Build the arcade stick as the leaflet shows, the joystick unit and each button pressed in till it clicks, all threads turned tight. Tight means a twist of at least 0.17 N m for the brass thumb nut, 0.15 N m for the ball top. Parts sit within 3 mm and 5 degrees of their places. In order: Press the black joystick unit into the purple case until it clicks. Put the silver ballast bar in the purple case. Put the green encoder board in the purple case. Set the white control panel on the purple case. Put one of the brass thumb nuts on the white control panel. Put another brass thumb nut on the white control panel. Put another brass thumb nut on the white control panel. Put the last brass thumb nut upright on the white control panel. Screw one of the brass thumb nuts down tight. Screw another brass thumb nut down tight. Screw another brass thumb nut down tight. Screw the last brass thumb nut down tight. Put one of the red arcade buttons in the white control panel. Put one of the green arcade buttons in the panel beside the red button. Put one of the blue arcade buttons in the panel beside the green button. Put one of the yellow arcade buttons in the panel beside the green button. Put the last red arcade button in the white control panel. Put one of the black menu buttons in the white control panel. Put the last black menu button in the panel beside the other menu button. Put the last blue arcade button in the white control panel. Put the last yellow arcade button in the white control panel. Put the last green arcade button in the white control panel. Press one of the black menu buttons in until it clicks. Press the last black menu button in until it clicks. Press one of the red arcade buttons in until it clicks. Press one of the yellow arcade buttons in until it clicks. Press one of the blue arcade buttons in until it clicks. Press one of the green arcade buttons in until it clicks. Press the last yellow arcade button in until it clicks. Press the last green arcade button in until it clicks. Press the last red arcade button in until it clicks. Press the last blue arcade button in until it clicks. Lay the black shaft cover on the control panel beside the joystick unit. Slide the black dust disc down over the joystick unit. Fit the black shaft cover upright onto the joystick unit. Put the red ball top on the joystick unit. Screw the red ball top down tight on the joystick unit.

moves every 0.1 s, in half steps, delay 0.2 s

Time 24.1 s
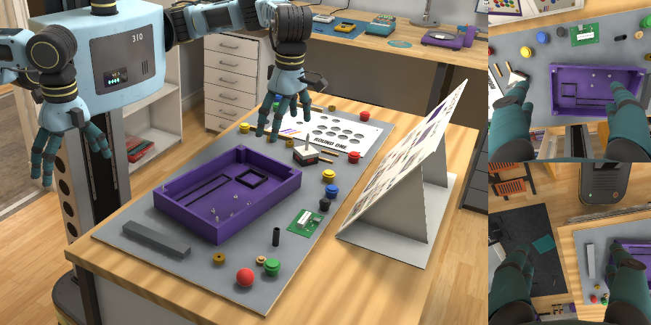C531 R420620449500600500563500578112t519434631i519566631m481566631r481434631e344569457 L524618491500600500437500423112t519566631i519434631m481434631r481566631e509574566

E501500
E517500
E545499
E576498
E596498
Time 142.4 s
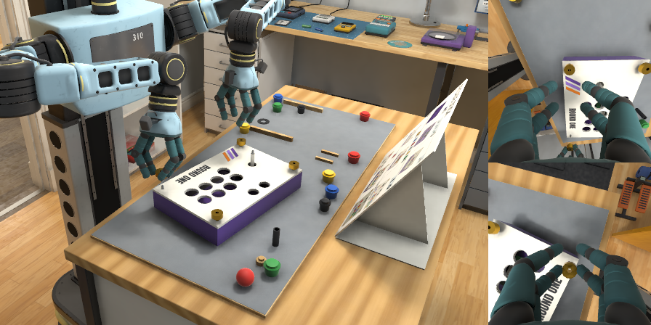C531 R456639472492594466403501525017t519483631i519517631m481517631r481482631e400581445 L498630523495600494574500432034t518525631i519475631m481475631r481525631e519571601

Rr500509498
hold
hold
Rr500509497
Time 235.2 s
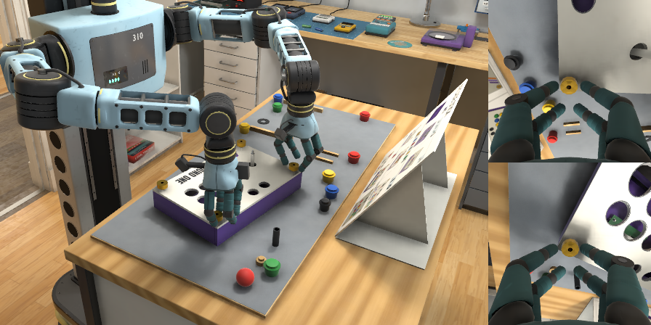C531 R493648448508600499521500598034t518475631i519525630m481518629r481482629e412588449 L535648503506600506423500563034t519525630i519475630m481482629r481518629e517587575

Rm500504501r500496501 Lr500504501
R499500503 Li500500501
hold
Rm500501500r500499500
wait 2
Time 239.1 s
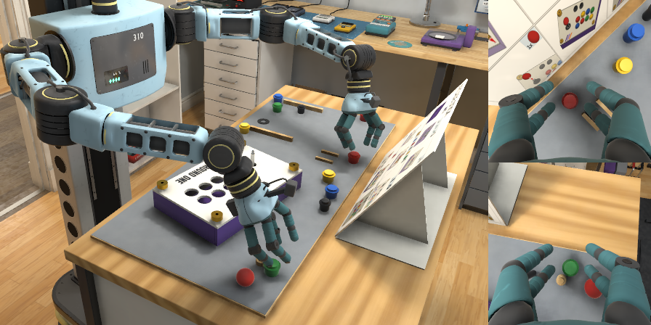C531 R520650425550585483468500405046t518469631i519531631m481531631r481469631e417596452 L579650530509594467404500473046t519531630i519469631m481470631r481531631e523595607

L494550496
L496552495
L497534497t500495500i500504500m500504500r500495500
L496516499t500490500
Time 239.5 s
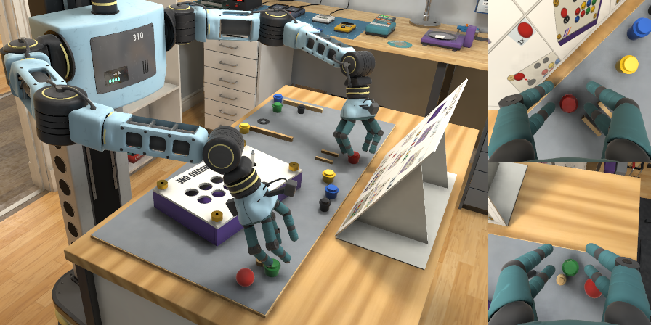C531 R520650425550585483468500405046t518469631i519531631m481531631r481469631e417596452 L579657530508594467404499473046t519531630i519469631m481470631r481531631e523597605

Lt500494500i500504500
Lt500496500i500504500m500504500r500495500
Lt500498500i500504500m500504500r500496500
Li500504500m500504500r500496500
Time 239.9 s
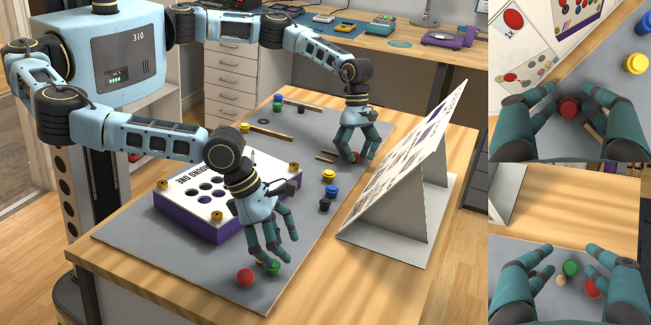C531 R520650425550585483468500405046t518469631i519531631m481531631r481469631e417596452 L579659530509594467404499473034t519524631i519474631m481474631r481525631e523598605

Lt500500501i500501500m500501500r500499500
Lt500493498i500512497m500512497r500488497
L496496501t500482493i500527489m500528489r500472488
L496478499t500473487i500539479m500540478r500460478e501488496
L488458496t500505502i500494503m500501501r500500501e502478499
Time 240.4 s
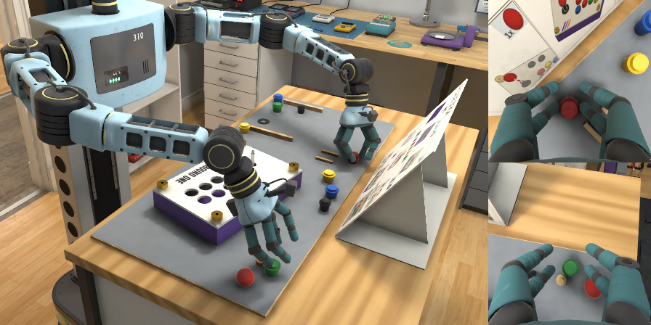C531 R520650425550585483468500405046t518469631i519531631m481531631r481469631e417596452 L579659530509594467404499474015t519516629i519485628m481478630r481522631e523598605

L467438484
L440428470t500514505i500481507
L417428458t500506502i500489503
L401436450t500502501m500503500
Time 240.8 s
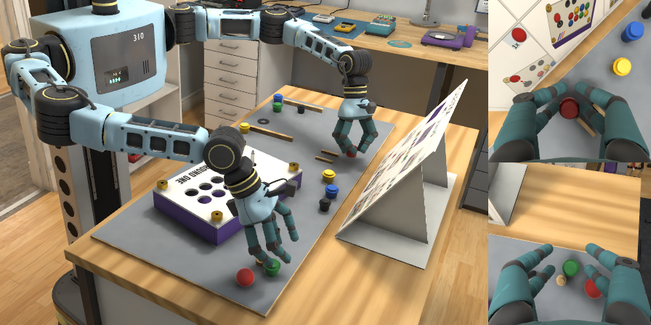C531 R520650425550585483468500405046t518469631i519531631m481531631r481469631e417597452 L574650527509594467404500473021t519520630i519483630m481476632r481523632e523593607

L393444445r500497500
L388452443r500497499
L385458441m500503499
L384464442m500504499r500496499e500474464
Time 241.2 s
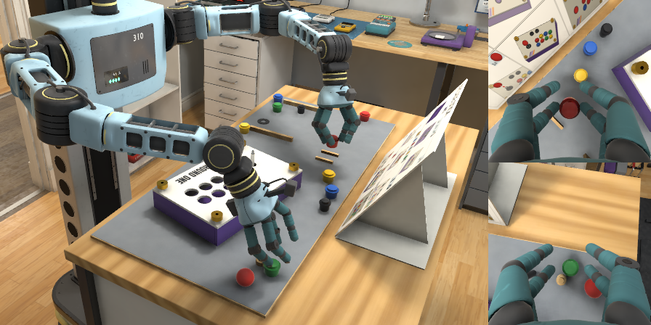C531 R520650425550585483468500405046t518469631i519531631m481531631r481469631e417597452 L556639518509594467404500473027t519522631i519479631m481477632r481524632e523589608

L383468440r500496499
L383472440m500504499
L383476440r500495499
L383480440m500505498
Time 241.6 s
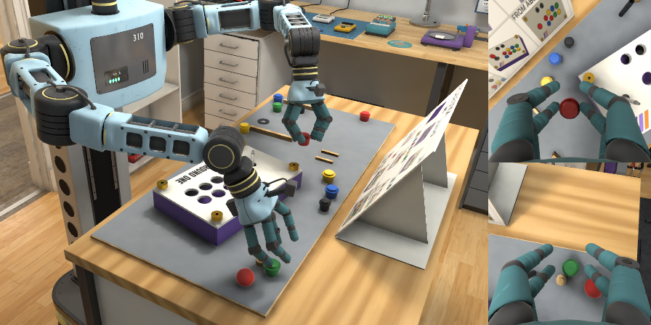C531 R520650425550585483468500405046t518469631i519531631m481531631r481469631e417597452 L535634507509594467404500473027t519522631i519478631m481477632r481523632e522584602

L381484441
L381488441r500495498
L381496441r500494498e480480420
L384504442
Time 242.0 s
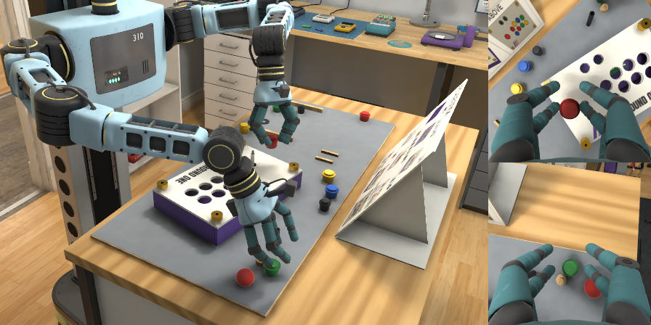C531 R520650425550585483468500405046t518469631i519531631m481531631r481469631e417597452 L514631496509594467404500473027t519522631i519478631m481477631r481523632e521581590

L389516444
L399528449m500506498
L425538463
L452542479r500494498
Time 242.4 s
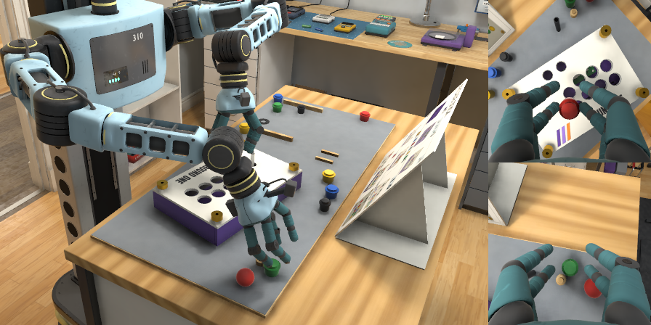C531 R520650425550585484468500405046t518469631i519531631m481531631r481469631e417597452 L494633485509594467404500473027t519522631i519478631m481477631r481523631e516579575

L478530493500500500500m500506499
L491514499
Lm500507499r500493499
L499500503
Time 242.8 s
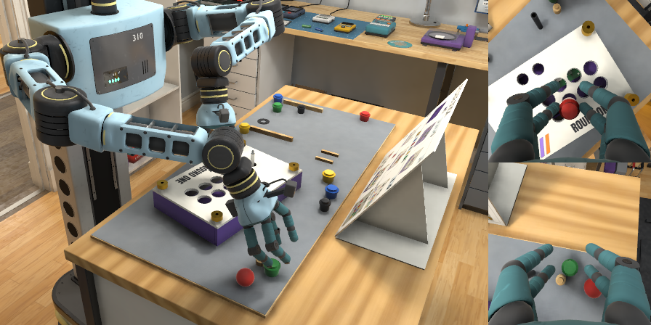C531 R520650425550585484468500405046t518469631i519531631m481531631r481469631e417597452 L488639482509594467404500473027t519522631i519478631m481477631r481522631e514581570

hold
hold
hold
Lm500508498r500492498
hold
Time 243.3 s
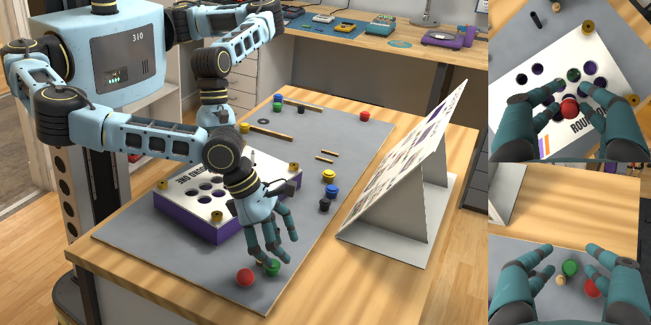C531 R520650425550585484468500405046t518469631i519531631m481531631r481469631e417597452 L488639482509594467404500473027t519522631i519478631m481478631r481522631e514581570

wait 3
L501500504
Lm500509498r500491498
hold
Lr500491497
hold
Lm500509497
hold
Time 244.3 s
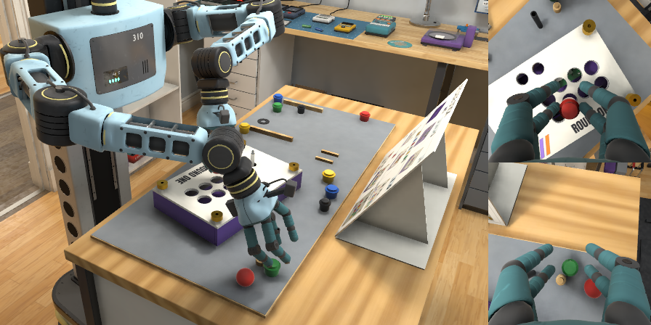C531 R520650425550585484468500405046t518469631i519531631m481531631r481469631e417597452 L488639482509594467404500473027t519522631i519478631m481478631r481522631e514581570

R499502503 L499500503
R499524503 L498512501m500510497
R499546503 L497524499501500502500r500490497
R498548501 L497526499
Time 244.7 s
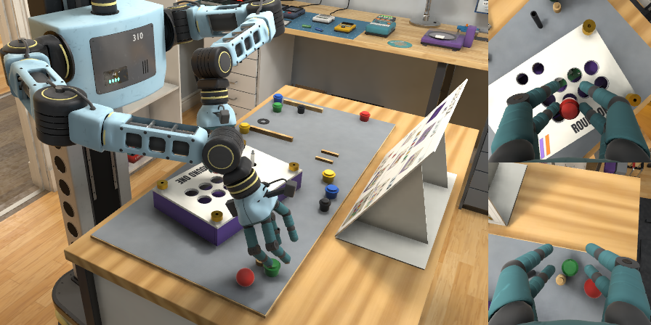C531 R520650425550585484468500405046t518469631i519531631m481531631r481469631e418597452 L488639482509594467404500473027t519522631i519478631m481478631r481522631e514581570

R499534503t500505500i500495500m500495500r500505500 L500522500
R497516503 L499518503
R497506503t500505500i500495500 L499516503
Rt500506500i500495500m500495500r500505500 L499514503
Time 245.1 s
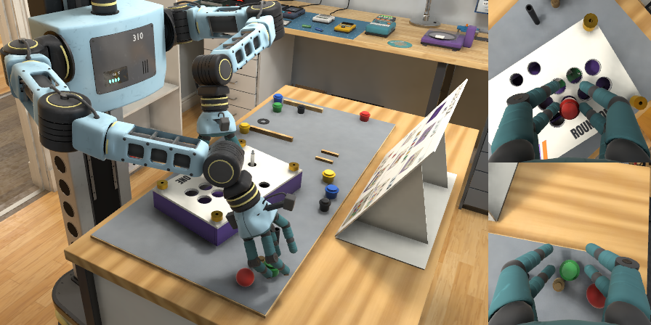C531 R520658425550585484468500405042t518471631i519529631m481529631r481471631e418600452 L488644482508594468404499473027t519522631i519478631m481478631r481522631e514583569

Ri500495500m500495500r500505500 L499512503t500506500i500494500m500504498r500496498
Rm500495500 Lt500508499i500491500m500500498r500500498
Rt500508497i500487496m500488497r500512497 L499504503t500508499i500492500m500499498r500501498
Rt500516494i500476490m500476491r500524491 Lt500504500m500498499r500502499
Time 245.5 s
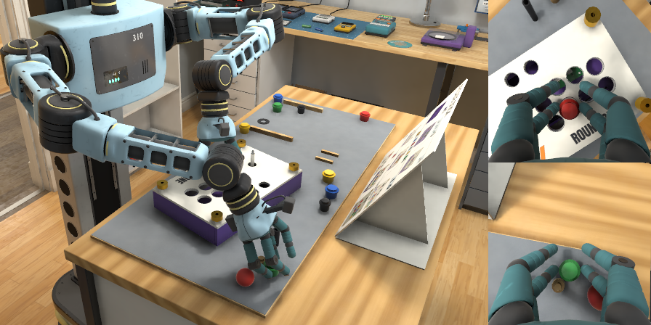C531 R520658425550585484468500405030t518477631i519524631m481524631r481476631e418601452 L488647482508594468404499473032t519524631i519476631m481477631r481523631e514584569

Rt500499500i500501500m500498500r500502500 Lm500497499r500503500
Rt500495502 Lm500496500r500504500
Ri500513505 Lm500495501r500505501
hold
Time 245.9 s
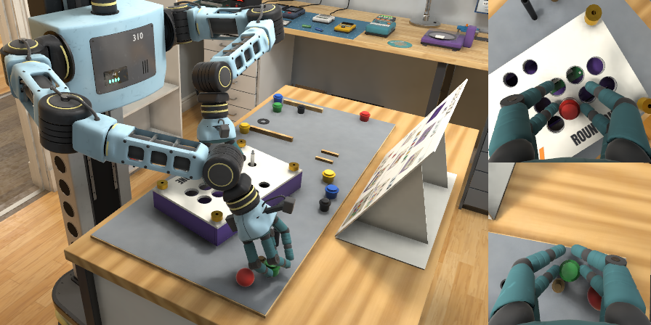C531 R520658425550585484468500405009t518485629i519511627m481523631r481477631e418601452 L488647482508594468404499473044t519530631i519470631m481475629r481525630e514585569

Rm500497500r500503500 Lr500503501
Lm500498501
Rm500496499r500504499
Rr500504499
R499494503 L501496502
R498478505m500496499r500505499 L503480501
R493456511500498500500m500495499 L510462503
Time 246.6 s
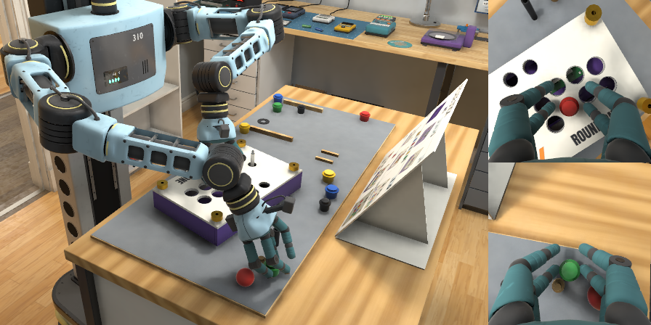C531 R520658425550585484468500405025t518479631i519521631m481523632r481477632e418600452 L488647482508594468404499473044t519530631i519470631m481470631r481530631e514585569

R479436531501492502500 L539454507497504499500
R464424553499486503500e459456474 L572458512496506499500e511496519
R451428577499478504500m500494499r500506499e445456471 L603470514491508499500e523502551
R441438591501472504500e437464472 L619482517489510500500t500501500i500499500m500499500r500501500
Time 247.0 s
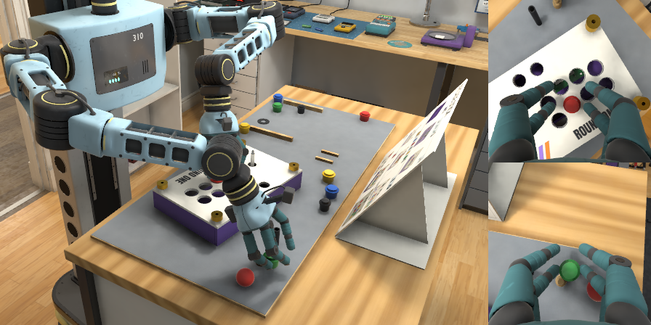C531 R518650428550585485471500404025t518479631i519521631m481523632r481477632e413595449 L493641482508594467403500475044t519530631i519470631m481470631r481530631e516583573

R435454598503468503500m500494498 L625492517489510498500
R435464598503466503500 L625500517489512498500
R436474595501466504500 L625506517486512497500
R437480597501466504500m500494498r500507498 L625512517486512497500
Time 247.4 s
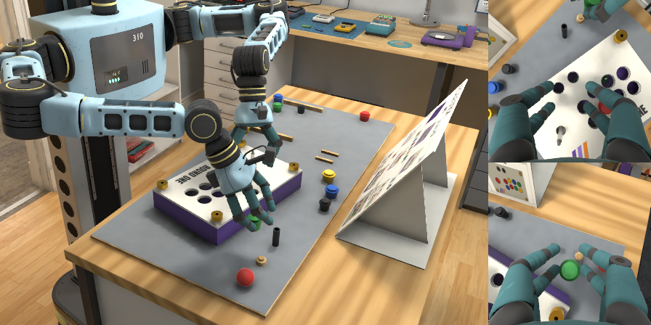C531 R508640444551586493487499401026t518479631i519521631m481523631r481477632e401590444 L514638484506592461402498481045t519530631i519469631m481469631r481530631e520585583

R436484600503466501500m500493498 L625518517486512497500
R433488603502464499500 L623524517488510496500
R432494601502468499500 L618530515488508496500
R435502598502472499500r500508497e466498495 L605534513490506495500
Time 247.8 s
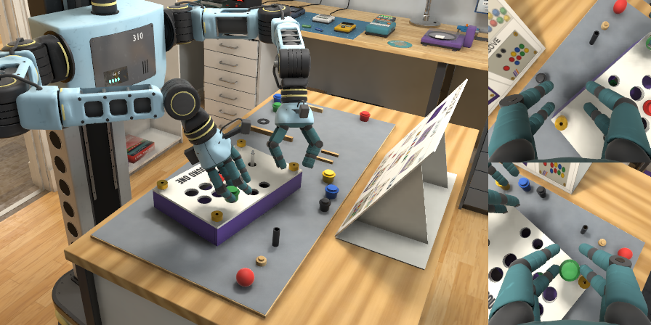C531 R496636461551586503508499400026t518479631i519521631m481523631r481477632e392589442 L537641487504588453401498489045t519531631i519469631m481469631r481530631e522591589

R446510581504478499500 L578540510492504496500
R460516561503484501500m500492498 L551540507
R475514537503492501500 L525528504
Rr500508498 L507512502499500498500
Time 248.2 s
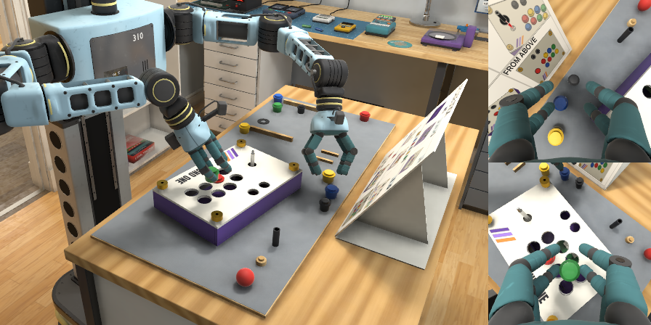C531 R486637477551585512524499403026t518479631i519521631m481523631r481478631e387589441 L554647489503586448400499493045t519531631i519469631m481469631r481530631e522597587

hold
hold
R498500501m500491498r500509498
hold
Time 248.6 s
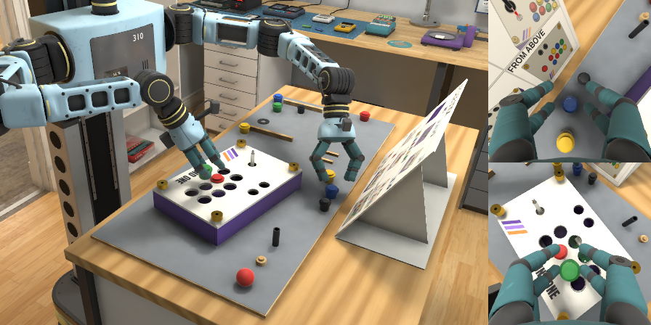C531 R484638480550585513526500403026t518479631i519521631m481523631r481478631e386590441 L557650489503585448400500493045t519531631i519469631m481469631r481530631e522598587

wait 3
Rm500490498r500510498
hold
L498498501
hold
Rr500510497
Rm500489497
hold
Rr500511497
R499502503 L496504501
